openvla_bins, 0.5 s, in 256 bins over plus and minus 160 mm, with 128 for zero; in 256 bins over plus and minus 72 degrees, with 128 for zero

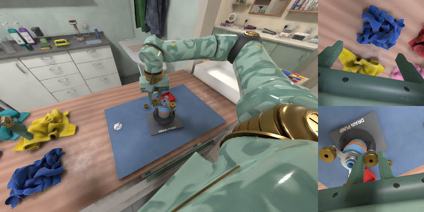R -18 -22 486, 0 70 72, -99 8 -8, 27. L -461 122 310, 0 70 72, -77 46 -44, 110. Base. Head -40 46. Camera 514, 0 -70 -72

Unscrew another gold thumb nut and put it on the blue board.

128 128 128 128 105 104 0 128 128 128 128 128 128 255 128 128 128 128 128
